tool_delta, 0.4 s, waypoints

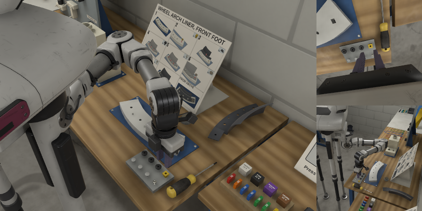R 14 723 589, 0 100 0, 64 0 -77, 26. Base. Camera 814, 0 66 75, 100 0 0

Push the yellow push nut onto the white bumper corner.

R503506556500500500500 B500500500
